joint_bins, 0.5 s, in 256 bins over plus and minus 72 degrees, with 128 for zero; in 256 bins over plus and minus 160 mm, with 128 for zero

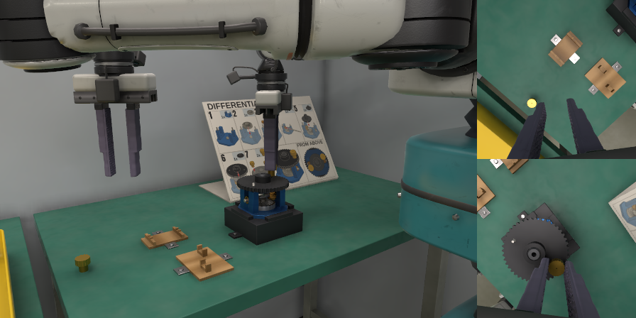R joints 95 1 -98 63 -82 86 -164, 519 22 145, -1 -1 -100, 70 -71 0, 25. L joints 88 56 -80 85 -92 98 -7, 510 360 183, 0 0 -100, -59 -80 0, 34. Torso joints 379. Base. Camera -154 526 351, 83 -51 -23, -53 -85 -1

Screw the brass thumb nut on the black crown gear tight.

129 128 126 128 129 127 189 45 128 128 128 128 128 128 128 68 128 128 128 128
